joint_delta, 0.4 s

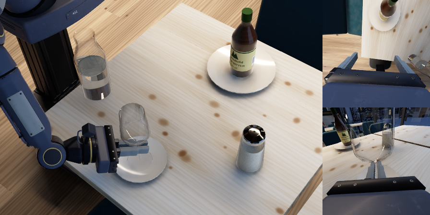R joints 41 69 5 67 68 61 37, 623 -313 810, 63 74 -26, 76 -65 0, 7. L joints -18 30 -2 85 -19 72 24, 496 132 1047, 0 0 -100, 0 -100 0, 110. Torso joints 524. Camera 1107 -783 1783, -42 47 -78, 79 61 -6

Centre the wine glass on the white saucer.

R500505499495499501501528 L500501500499500500500500
